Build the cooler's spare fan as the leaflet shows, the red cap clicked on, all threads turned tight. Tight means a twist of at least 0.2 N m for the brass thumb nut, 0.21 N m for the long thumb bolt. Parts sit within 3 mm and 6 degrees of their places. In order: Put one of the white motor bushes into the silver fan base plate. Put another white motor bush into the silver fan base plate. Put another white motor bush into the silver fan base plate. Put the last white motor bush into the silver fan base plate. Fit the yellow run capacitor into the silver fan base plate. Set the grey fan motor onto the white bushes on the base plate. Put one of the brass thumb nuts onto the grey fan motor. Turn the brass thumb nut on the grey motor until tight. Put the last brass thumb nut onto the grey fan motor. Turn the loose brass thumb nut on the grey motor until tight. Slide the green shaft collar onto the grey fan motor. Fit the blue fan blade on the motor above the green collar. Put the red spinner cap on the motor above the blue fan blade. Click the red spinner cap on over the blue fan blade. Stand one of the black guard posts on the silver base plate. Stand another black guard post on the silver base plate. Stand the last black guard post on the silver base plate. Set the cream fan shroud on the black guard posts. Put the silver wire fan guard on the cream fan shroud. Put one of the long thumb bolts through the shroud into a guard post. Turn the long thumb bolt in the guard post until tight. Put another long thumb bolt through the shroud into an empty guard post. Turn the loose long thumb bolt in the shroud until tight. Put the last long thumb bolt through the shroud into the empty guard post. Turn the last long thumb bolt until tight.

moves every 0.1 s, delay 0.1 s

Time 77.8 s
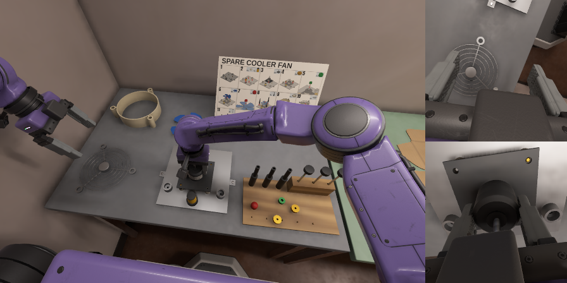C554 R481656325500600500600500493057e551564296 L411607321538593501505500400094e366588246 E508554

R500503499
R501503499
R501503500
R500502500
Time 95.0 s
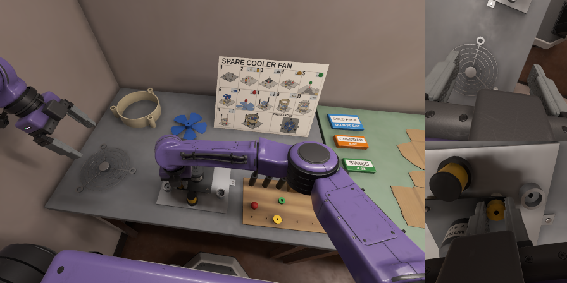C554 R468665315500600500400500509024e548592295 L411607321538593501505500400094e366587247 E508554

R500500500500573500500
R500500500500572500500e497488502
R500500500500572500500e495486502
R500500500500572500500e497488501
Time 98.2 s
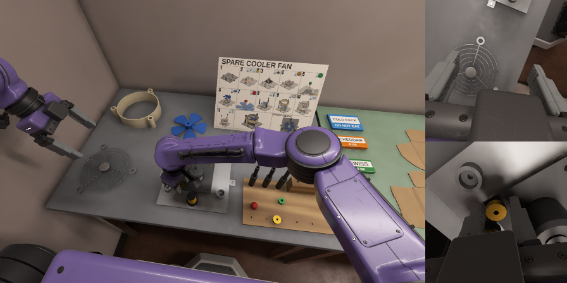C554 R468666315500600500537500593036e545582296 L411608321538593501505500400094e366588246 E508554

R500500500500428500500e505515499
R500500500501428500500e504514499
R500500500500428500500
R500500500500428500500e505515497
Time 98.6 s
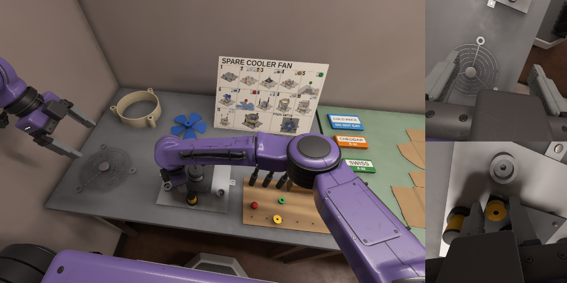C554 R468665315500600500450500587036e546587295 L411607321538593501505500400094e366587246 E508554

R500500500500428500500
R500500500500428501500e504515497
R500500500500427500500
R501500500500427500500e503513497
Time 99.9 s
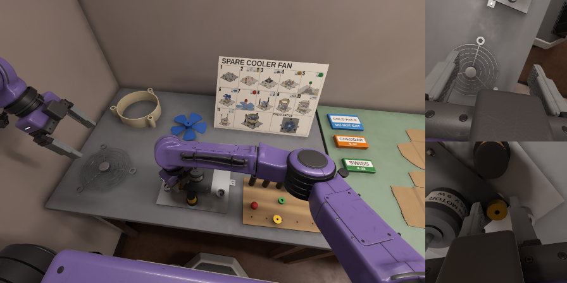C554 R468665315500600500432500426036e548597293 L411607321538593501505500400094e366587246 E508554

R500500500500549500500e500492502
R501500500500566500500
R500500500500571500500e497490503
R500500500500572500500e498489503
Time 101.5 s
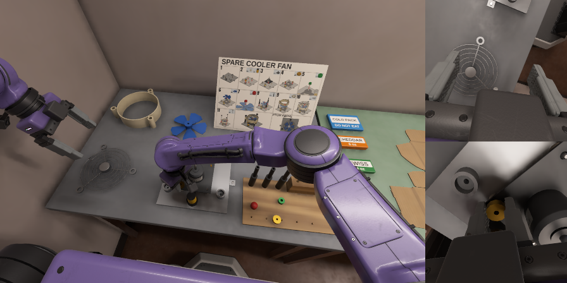C554 R468666315500600500569500572024e544580296 L411608321538593502505500400094e366588247 E508554

R500500501500573500500
R500500501500573500500e491485498
R500500501500573500500
R500500501500572500500e490482496
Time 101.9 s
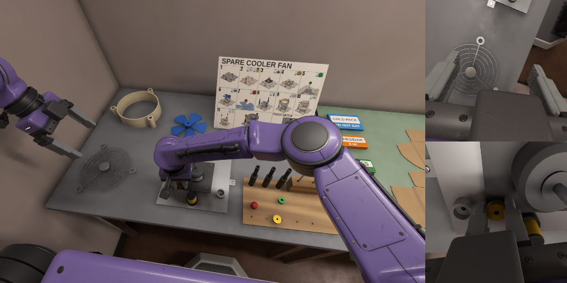C554 R468665315500600500600500491024e541573295 L411607321538593502505500400094e366587247 E508554

R500500501500568500500e489481495
R500500501500548500500
hold
hold
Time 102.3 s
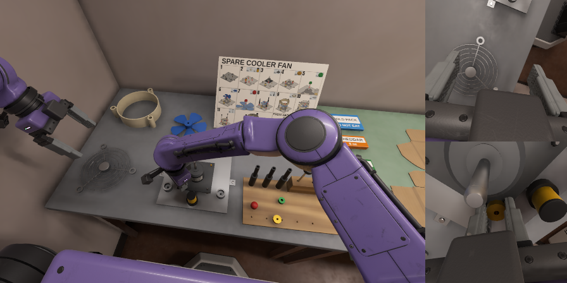C554 R468665315500600500562500421024e537567294 L411607321538593502505500400094e366587247 E508554

hold
R501500501500475500512e506509503
R501500501501450500500
R500500500500431500500e513520505
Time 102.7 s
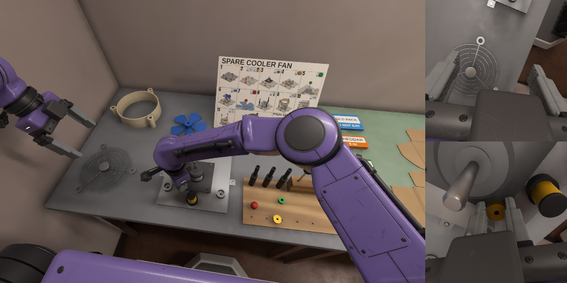C554 R468665315500600500562500421036e537567294 L411607321538593502505500400094e366587247 E508554

R500500500500428500500
R500500499500428500500e510520504
R500500500501428500500e511518502
R500500499500427500500
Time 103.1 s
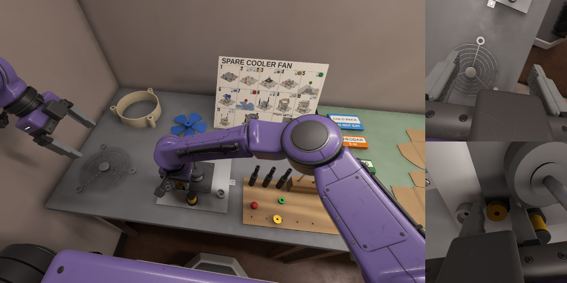C554 R468665315500600500600500496036e541574295 L411607321538593501505500400094e366587246 E508554

R500500500500427500500e507519501
R500500500500427500500
R500500500500428500500e506518500
R500500500500428500500
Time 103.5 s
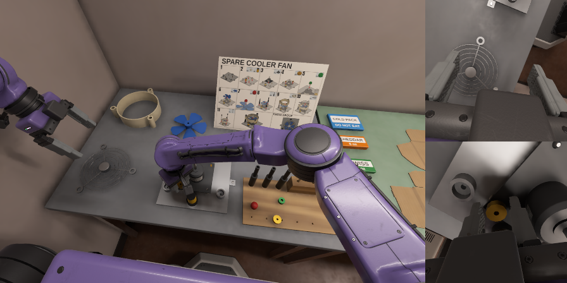C554 R468665315500600500565500576036e544581296 L411607321538593501505500400094e366587246 E508554

R500500500500428500500e505516499
R500500500500428500500e506516498
R501500500501428500500
R501500500500428500500e504515498
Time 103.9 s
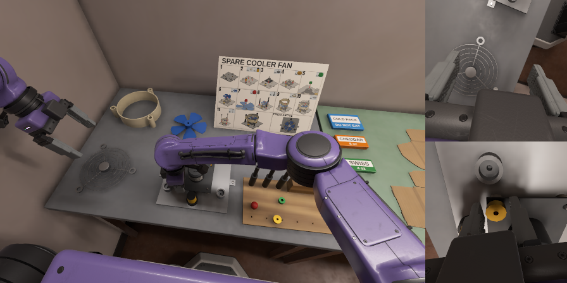C554 R468665315500600500482500598036e546586295 L411607321538593501505500400094e366587247 E508554

R500500500500427500500
R500501499500427500500e504516497
R500500500500427501500
R500500499500428500500e503513497
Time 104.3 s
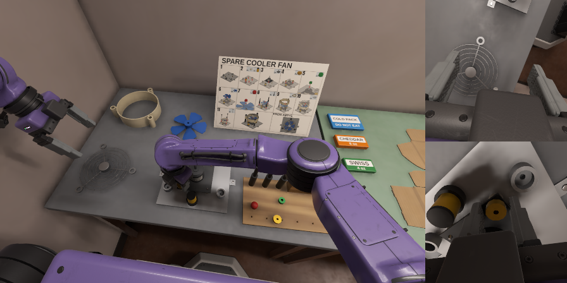C554 R468665315500600500412500547036e547591295 L411607321538593501505500400094e366587247 E508554

R500500500500428500500
R500500500500428500500e501511497
R500500500500432500500e501510497
R501500500500452500500
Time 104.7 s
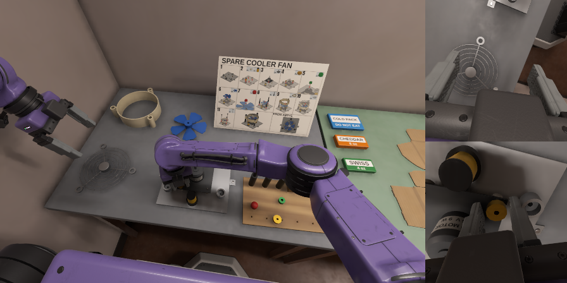C554 R468665315500600500408500461036e548595294 L411607321538593501505500400094e366587247 E508554

hold
hold
hold
hold
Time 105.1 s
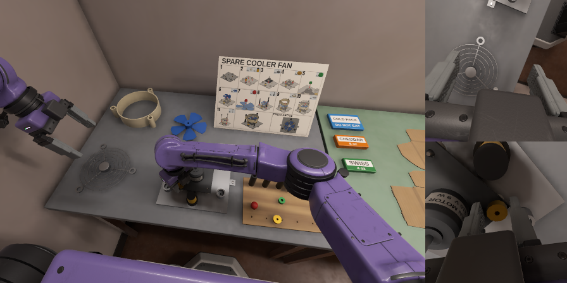C554 R468665315500600500433500426036e548597293 L411607321538593501505500400094e366587247 E508554

R500500500500525500482e499497501
R500500500500550500500e500496501
R500500501501569500500
R500500501500572500500e498489503
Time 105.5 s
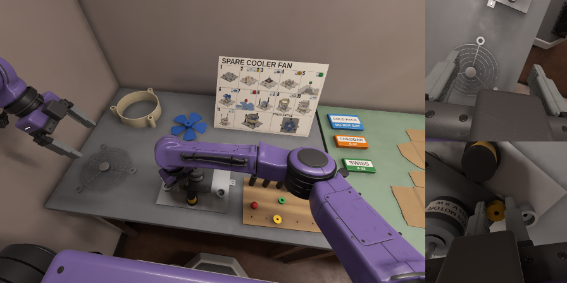C554 R468665315500600500416500446024e548596294 L411607321538593501505500400094e366587247 E508554

R500500501500572500500e499488503
R500500501500572500500e500490502
R500500501500572500500
R500500501500573500500e498487502
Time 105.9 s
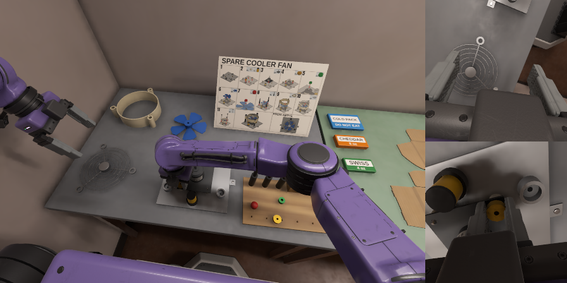C554 R468665315500600500405500531024e548592295 L411607321538593502505500400094e366587247 E508554

R500500501500573500500
R500500501500573500500e497487502
R500500501500572500500e495486502
R500500501500572499500e495487501
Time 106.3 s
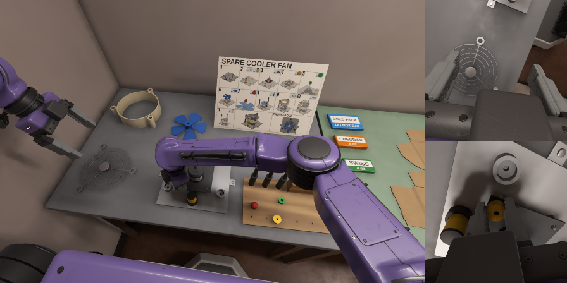C554 R468665315500600500465500594024e546587296 L411607321538593502505500400094e366587247 E508554

R500500501500572500500
R500500501500573500500e495484500
R500500501500573500500
R500500501500573500500e492485500
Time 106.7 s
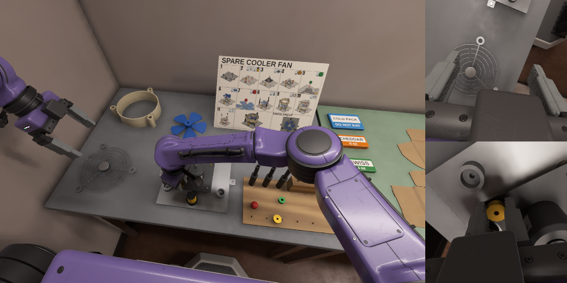C554 R468665315500600500551500586024e545581296 L411607321538593502505500400094e366587247 E508554

R500500501500573500500e493484499
R500500501500572500500
R500500501500572500500e490483498
R500500501500572500500
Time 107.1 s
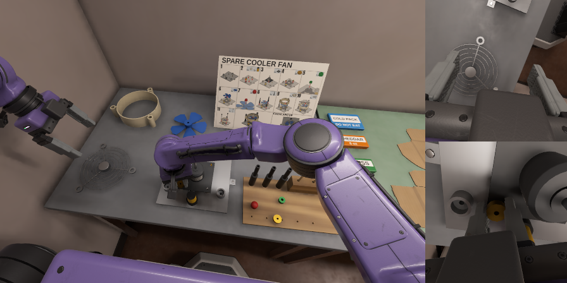C554 R468665315500600500599500513024e542576296 L411607321538593502505500400094e366587247 E508554

R500500501500573500500e489482496
R500500501500569500500
R500500501500548500500e493489497
hold
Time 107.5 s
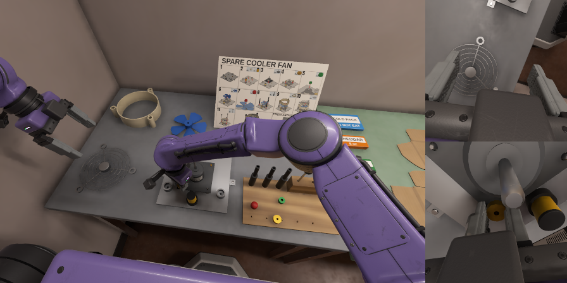C554 R468665315500600500573500432024e538569294 L411607321538593502505500400094e366587247 E508554

R500500501500506500500
hold
hold
R500500501500475500512
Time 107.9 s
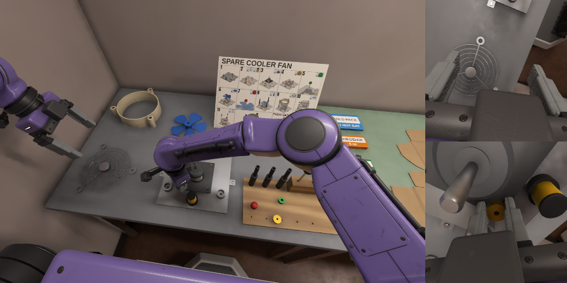C554 R468666315500600500557500418024e537568294 L411607321538593502505500400094e366587247 E508554

R500500501500450500500e509512503
R500500501500431500500e512518504
R501500500500427500500e512521505
R501500499500427500500
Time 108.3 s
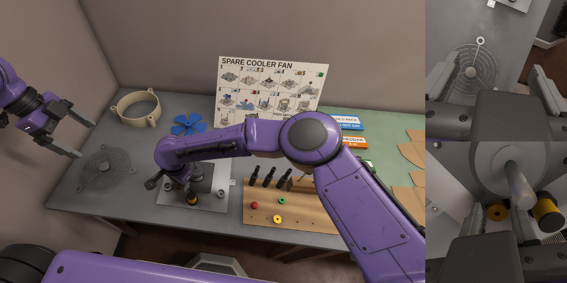C554 R468665315500600500588500453036e540571295 L411607321538593501505500400094e366587246 E508554

R501500499500428500500e509517502
R500501499500428500500e508518501
R500500500500428500500e507520501
R500500500501427500500
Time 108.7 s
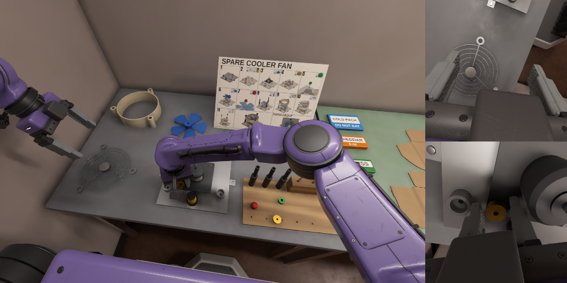C554 R468666315500600500592500539036e543578296 L411607321538593501505500400094e366587247 E508554

R500500500501428500500e505516500
R500500500500428500500
R500500499500428500500e505517499
R500500500500427500500
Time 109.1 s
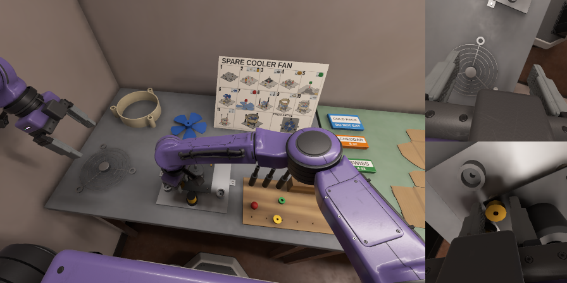C554 R468665315500600500527500596036e545583296 L411607321538593501505500400094e366587247 E508554

R500500500500427500500e504515498
R500500500500428500500e502514498
R500500500500428500500e504516497
R500500500501428500500
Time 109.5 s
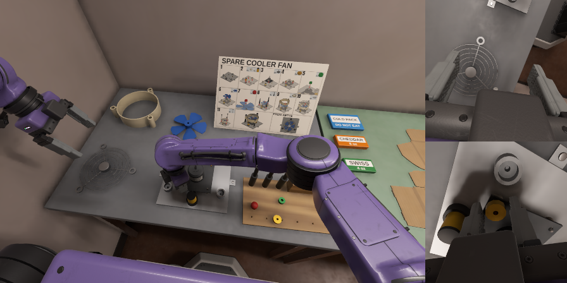C554 R468665315500600500441500581036e547589295 L411607321538593501505500400094e366587246 E508554

R500500500500428500500e503513497
R500500500500428500500
R501500499500428500500e503513497
R500500500500428501500
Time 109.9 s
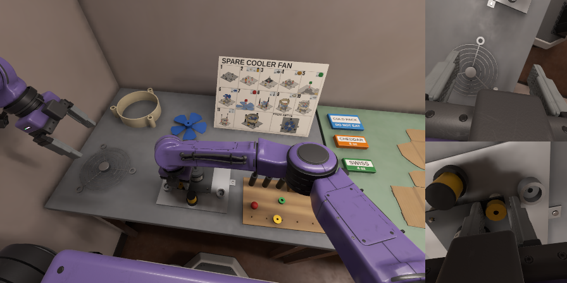C554 R468665315500600500400500505036e547593294 L411607321538593501505500400094e366587247 E508554

R500500500500432501500e502512497
R500500500500452500500
hold
hold
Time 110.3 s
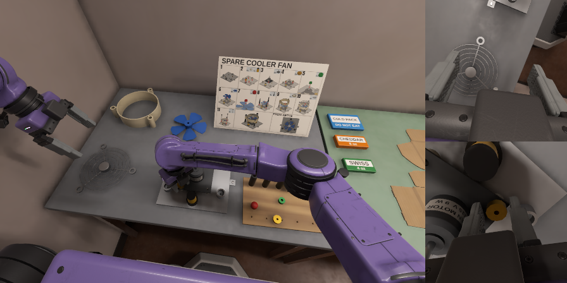C554 R468665315500600500428500431036e548597293 L411607321538593501505500400094e366587247 E508554

hold
R500500500500500500500
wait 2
R501500500500524500479e500497501
R501500500500547500500e501496501
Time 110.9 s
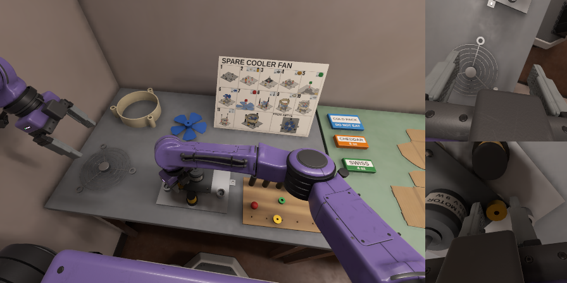C554 R468665315500600500432500427035e548597293 L411607321538593501505500400094e366587247 E508554

R501500500500565500500
R501500500500568500500e500489503
R500500500500569500500e498488503
R500500500500569500500e499490502
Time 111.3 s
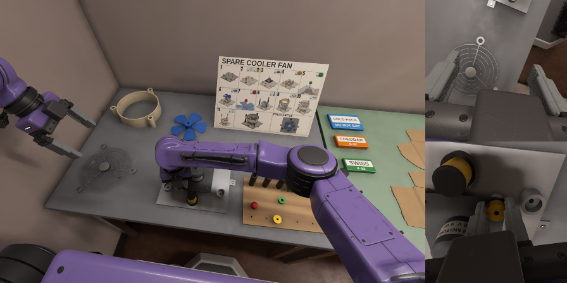C554 R468665315500600500400500494024e548594294 L411607321538593501505500400094e366587247 E508554

R500500500500569500500
R500500500500569500500e499490502
R500500500500569500500
R500500500500568500500e497489502
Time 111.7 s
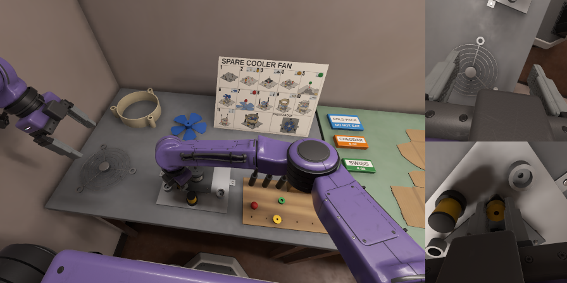C554 R468666315500600500430500572024e547590295 L411607321538593501505500400094e366587247 E508554

R500500500500568500500e496487502
R500500500500568500500
R500500501500569500500e496487501
R500500501500569500500
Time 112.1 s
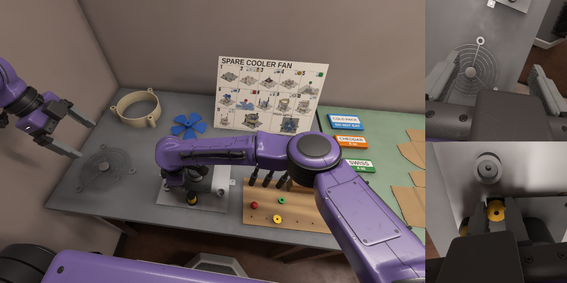C554 R468665315500600500507500600024e546586296 L411607321538593501505500400094e366587247 E508554

R500500501500569500500e495486500
R500500501500569500500e495485500
R500500501500569500500
R500500501500569500500e492486500
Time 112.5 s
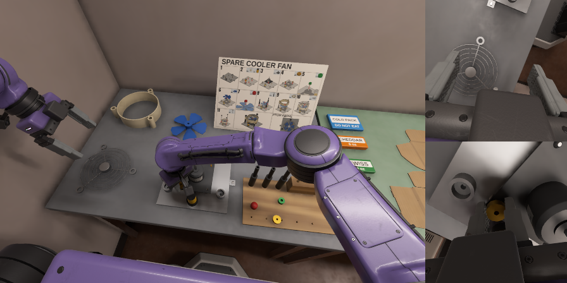C554 R468666315500600500580500560024e544581296 L411608321538593501505500400094e366587247 E508554

R500500501500568500500
R500500501500568500500e493485498
R500500501500568500500
R500500501500565500500e490484497
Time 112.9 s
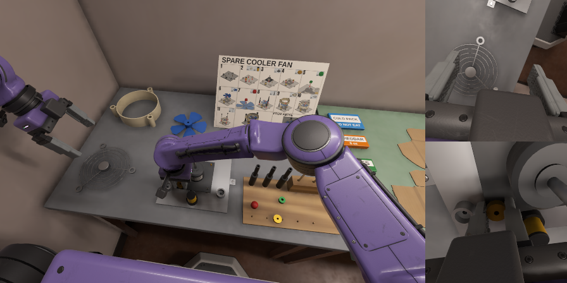C554 R468665315500600500598500480024e541574295 L411606321538593502505500400094e366587247 E508554

R500500501500546500500
hold
hold
hold
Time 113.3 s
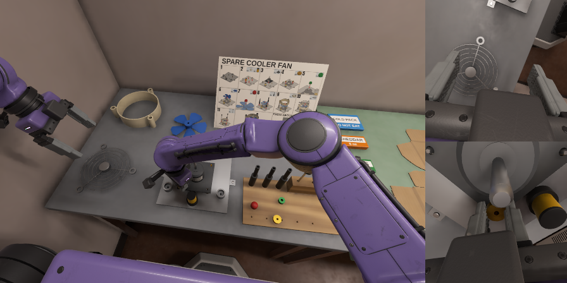C554 R468666315500600500576500435024e539570294 L411607321538593502505500400094e366587247 E508554

R501500501500515500500e498499500
R501500501500528500500
R501500501500527500500
hold
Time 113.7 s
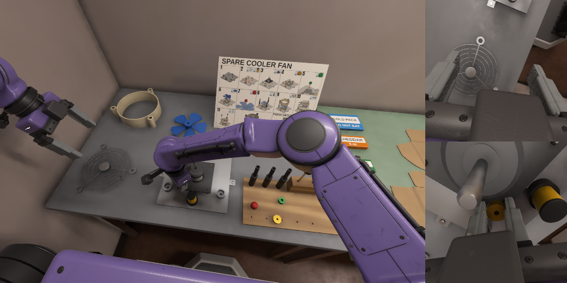C554 R468666315500600500561500420024e538570294 L411607321538593502505500400094e366587247 E508554

hold
hold
R501500501500479500512
R501500501500458500500e508514504
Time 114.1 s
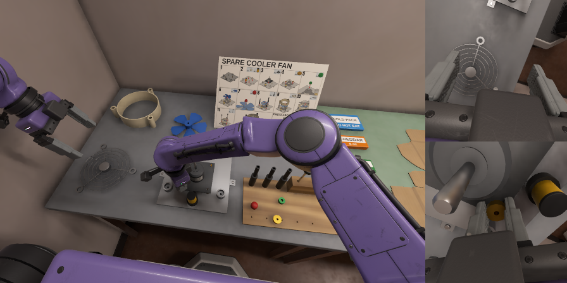C554 R468666315500600500555500417024e537568294 L411607321538593501505500400094e366587247 E508554

R500500500500442500500
R500500500500440500500e510519504
R500500499500440500500
R500500499500440500500e509516502
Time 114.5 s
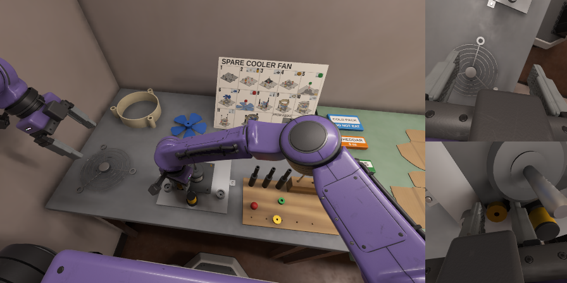C554 R468666315500600500595500469036e540573295 L411608321538593501505500400094e366587246 E508554

R500500500500439500500
R500500500500443500500e507515501
R501500500500460500500
R500500500
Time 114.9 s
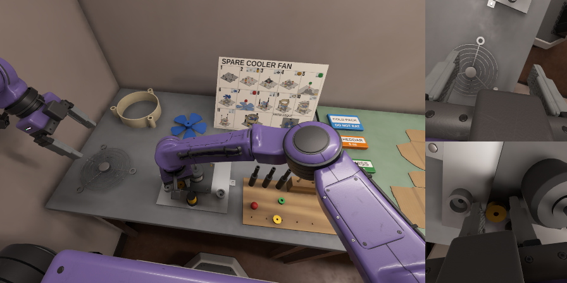C554 R468666315500600500592500540036e543578296 L411607321538593501505500400094e366587246 E508554

hold
hold
hold
R500500499500523500479
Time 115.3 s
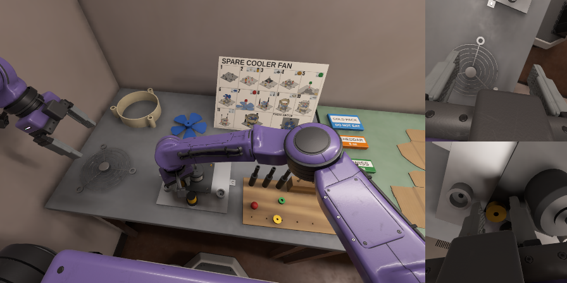C554 R468666315500600500587500549036e544579296 L411607321538593501505500400094e366587246 E508554

R500500499500545500500e496489499
R500500500500562500500
R501499500500565500500e492486498
R500499500500566500500
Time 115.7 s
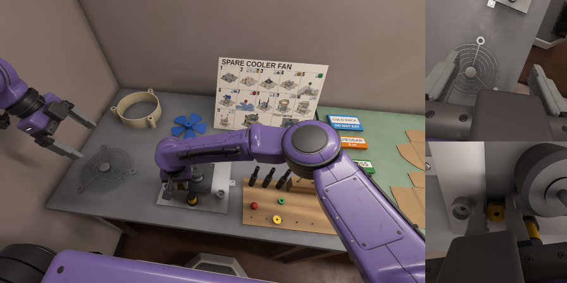C554 R468667315500600500600500498025e542577295 L411608321537593501505500400094e366588246 E508554

R500499500500562500500e492487498
R500499500500544500500
R500499500500523500500
hold
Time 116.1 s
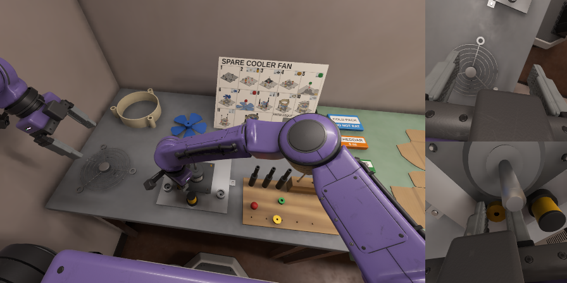C554 R468666315500600500578500437026e539572295 L411608321538593501505500400094e366588246 E508554

hold
hold
R500500500500508500500
R500500500500515500500
R500500500500514500500
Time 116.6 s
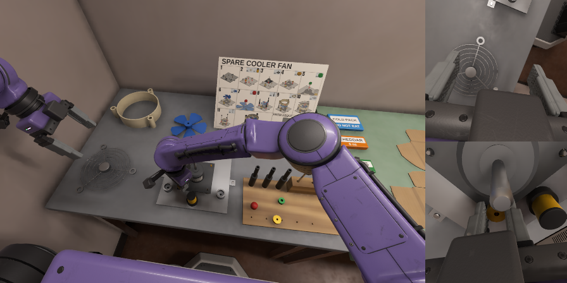C554 R468666315500600500575500434026e539571294 L411608321538593501505500400094e366588246 E508554

hold
hold
hold
R500500500500516500500
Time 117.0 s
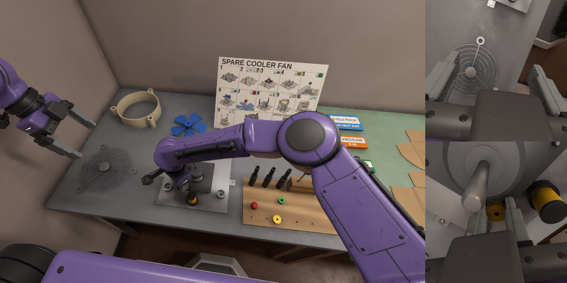C554 R468666315500600500566500425025e538570294 L411608321538593501505500400094e366588246 E508554

R500499500500529500500e496494498
R500499500500527500500
R499499500500514500500
hold
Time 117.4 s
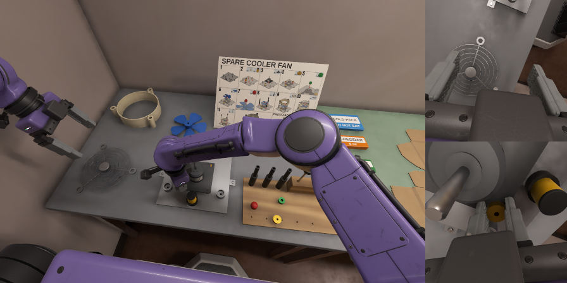C554 R468666315500600500546500411024e537568294 L411607321538593501505500400094e366587246 E508554

hold
hold
hold
hold
R500499500500502500512
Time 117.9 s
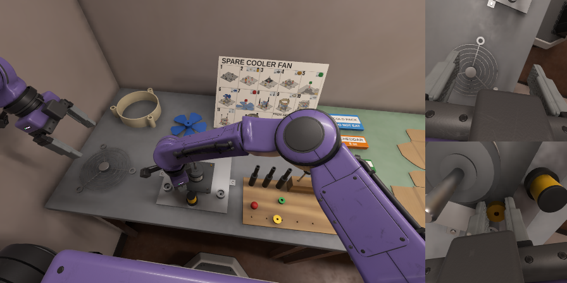C554 R468666315500600500544500410024e537568293 L411607321538593501505500400094e366587247 E508554

hold
R500500500500501500500
hold
R501494500
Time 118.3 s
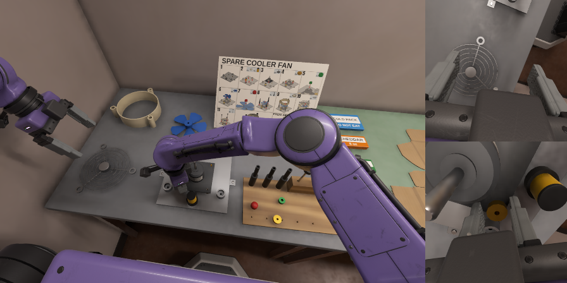C554 R468666315500600500543500410036e537568293 L411607321538593501505500400094e366587247 E508554

R501481500
R505465499
R512452495e521466499
R525452491500501500505e533461498
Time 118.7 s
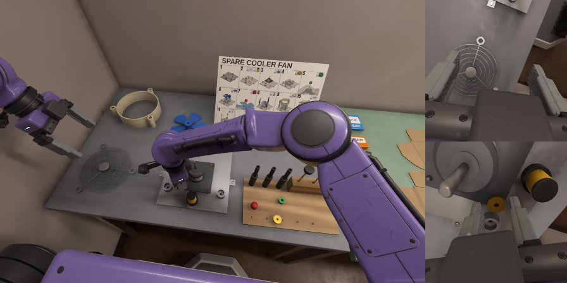C554 R469658314500600500543500410036e538563293 L411607321538593501505500400094e366587246 E508554

R541461485
R554478481e542457491
R561494478e535455485
R563507477e525456480
